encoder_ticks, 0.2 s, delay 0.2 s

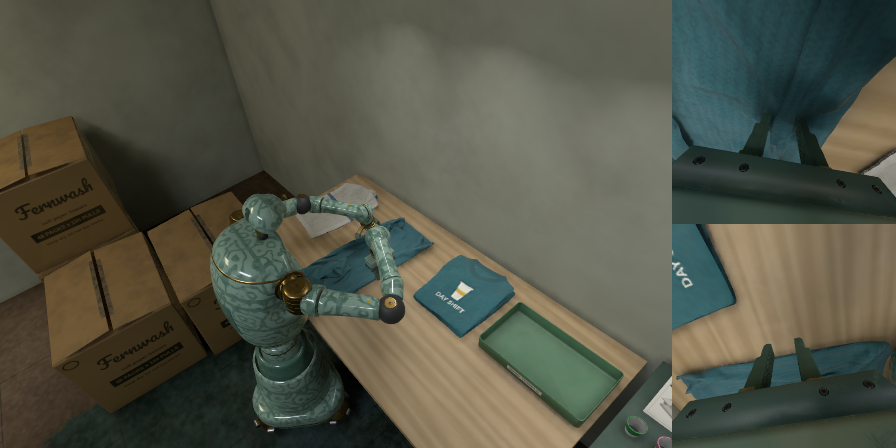R joints 96 53 -78 119 134 -123 19, 439 -229 170, 0 0 -100, -100 2 0, 30. L joints 83 13 -84 67 86 -92 84, 634 72 22, 28 1 -96, -1 100 1, 36. Torso joints 266. Base. Camera -147 -1110 1428, 33 67 -67, 82 -55 -14
3140,2655,1164,3404,3578,649,2266,30,2993,2197,1098,2815,3031,1006,3003,36,266,0,0,2048

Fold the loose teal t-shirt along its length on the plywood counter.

3140,2655,1164,3404,3578,649,2266,30,3007,2210,1103,2839,3050,983,3017,36,266,0,0,2048
